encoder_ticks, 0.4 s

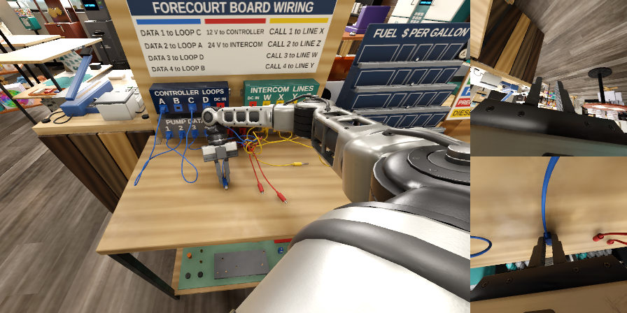R joints 67 45 -82 72 104 -99 -129, 410 -262 23, -51 23 -83, -43 -90 1, 13. L joints 68 84 -55 129 68 -73 47, 445 329 242, 65 0 -76, 0 100 0, 27. Torso joints 444. Base. Head -40 43. Camera 104 -53 473, 56 -47 -68, -64 -77 0
2815,2563,1114,2866,3228,922,584,13,2827,2999,1419,3519,2821,1213,2582,27,444,0,0,2048,1594,2537

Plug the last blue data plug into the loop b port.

2788,2612,1150,2951,3270,996,754,11,2827,2999,1419,3519,2821,1213,2582,27,444,0,0,2048,1595,2537
